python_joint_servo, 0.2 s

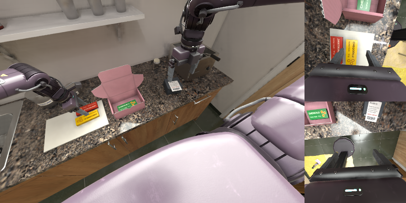R joints -4 135 20 121 -73 44 138, 384 -314 334, 0 0 -100, 0 -100 0, 110. L joints 109 32 -126 81 -55 27 -125, 576 174 127, 1 -22 -98, -100 -5 0, 70. Torso joints 839. Base. Camera 121 -34 630, 52 -27 -81, -45 -89 0
right.servo_j([-0.071, 2.355, 0.352, 2.111, -1.270, 0.770, 2.410])
right.gripper.move(0.110)
left.servo_j([1.897, 0.555, -2.206, 1.410, -0.966, 0.471, -2.179])
left.gripper.move(0.070)
torso.move(0.839)
base.move(0.000, 0.000, 0.000)

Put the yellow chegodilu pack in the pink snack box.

right.servo_j([-0.067, 2.356, 0.351, 2.110, -1.273, 0.773, 2.407])
left.servo_j([1.867, 0.589, -2.212, 1.340, -0.983, 0.486, -2.274])
torso.move(0.838)
